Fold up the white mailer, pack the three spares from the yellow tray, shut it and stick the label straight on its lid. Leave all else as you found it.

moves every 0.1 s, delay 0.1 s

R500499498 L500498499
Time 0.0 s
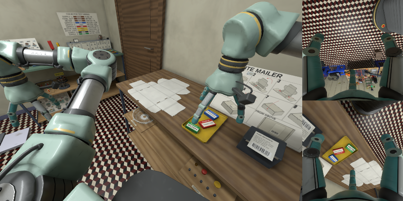C536 R550561323500600500413500549142t500418647i571541647m429541647e598515273 L388576334500600500587500451142t500582647i571459647m429459647e455530349 E529536

hold
hold
L501499498
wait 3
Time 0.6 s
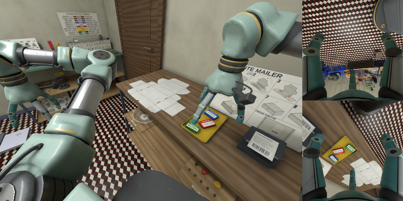C536 R550561323500600500413500549142t500418647i571541647m429541647e598515273 L388576334500600500587500451142t500582647i571459647m429459647e455530349 E529536

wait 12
L500498499
L499497499500500502500
L497495501501501504500
L496492502501502507500
L495488505501502511500
L493485507501503514500
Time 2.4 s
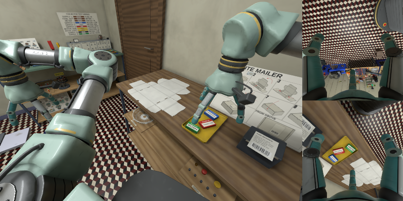C536 R550561323500600500413500549142t500418647i571541647m429541647e598515273 L387575335495600500587504450142t500582647i571459647m429459647e456532349 E529536

L492480510502504518500
L492476513502506521500
L494471516502507525500
L496466520503509528500
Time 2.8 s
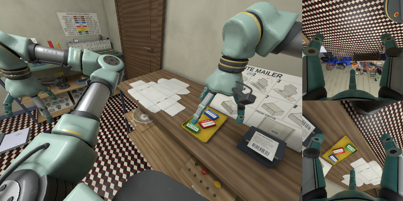C536 R550561323500600500413500549142t500418647i571541647m429541647e598515273 L384568339475597503581523446142t500582647i571459647m429459647e463537350 E529536

L501461524503511531500
L506456528503513533500
L514452533503515536500
L524448537504518538500
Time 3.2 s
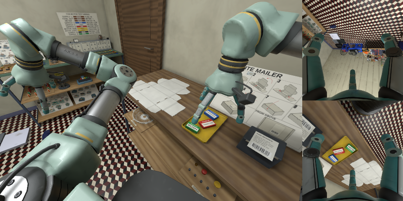C536 R550561323500600500413500549142t500418647i571541647m429541647e597515273 L383555347444582511561550438142t500582647i571459647m429459647e474548349 E529536

L537446542504520539500
L551445545505523541500
L566445547505526542500
L583447549506529543500
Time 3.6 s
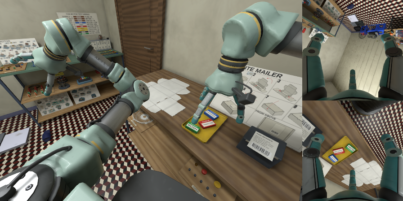C536 R550561323500600500413500549142t500418647i571541647m429541647e597515273 L394537362418549531517571432142t500582647i571459647m429459647e487565344 E529536

L602446552507534543500
L624442556509539544500
L648433559511545546500
L671424555516549548500e520525478
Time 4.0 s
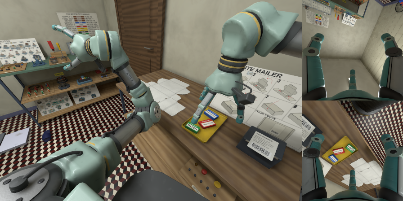C536 R550561323500600500413500549142t500418647i571541647m429541647e597515273 L429517382424504565455570444142t500582647i571459647m429459647e497581334 E529536

L675418540523548545500e511512488
L654419518530542536500
R500499499 L617423497534534525500
L581428483536528515500
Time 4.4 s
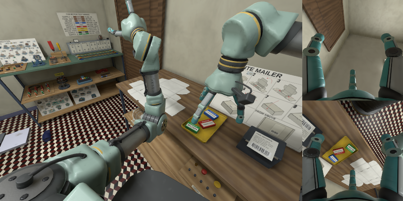C536 R549561323500600500413500549142t500418647i571541647m429541647e597515273 L484490395474457586410544495142t500582647i571459647m429459647e499583332 E529536

L556433475536524510500
L544440469536524507500
L538448465535524507500
L535456462533524508500
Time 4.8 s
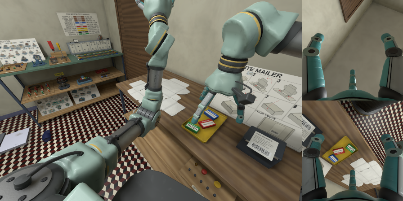C536 R550561323500600500413500549142t500418647i571541647m429541647e597515273 L506468386502424565410527535142t500582647i571459647m429459647e490579339 E529536

L534463459532523510500
L533468456531520512500
L534471452532514515500
L539475449533508518500
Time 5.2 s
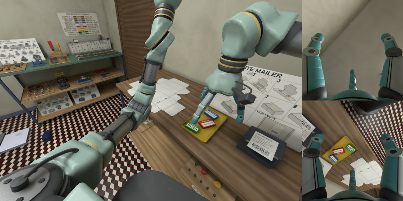C536 R550561323500600500413500549142t500418647i571541647m429541647e597515273 L519456372524408531421500562142t500582647i571459647m429459647e481574344 E529536

L545481448534501521500
L549489452534495523500e481463511
L551497459533491525500e485464508
L552505468530489526500e488464506
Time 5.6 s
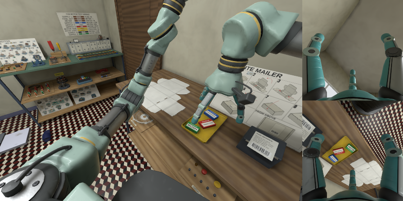C536 R550561323500600500413500549142t500418647i571541647m429541647e597515273 L535451354545411496427460555142t500582647i571459647m429459647e474562348 E529536

L551512477527488528500e491465504
L547518487524487528500e490467503
L543523497522486528500e491468502
L537526506519485528500e490471501
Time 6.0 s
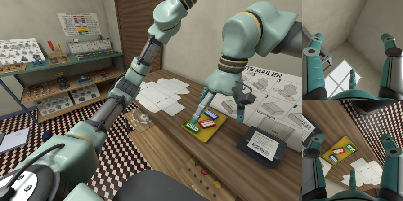C536 R550561323500600500413500549142t500418647i571541647m429541647e597515273 L553456347571433479439426529142t500582647i571459647m429459647e471552349 E529536

L531528513516484527500e490471501
L526528519513484526500e490473500
L520527523511484524500e490477499
L514526526509485522500e493478499
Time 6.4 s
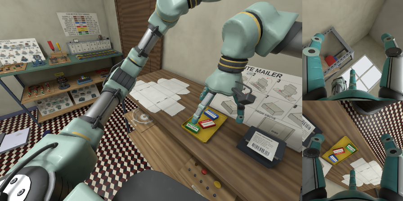C536 R550561323500600500413500549142t500418647i571541647m429541647e597515273 L564467351591461484461408505142t500582647i571459647m429459647e468543350 E529536

L510524527507485521500e494481498
L505521528506486519500e494482498
L502518526505487516500e494485498
L499516524503488514500e494488498
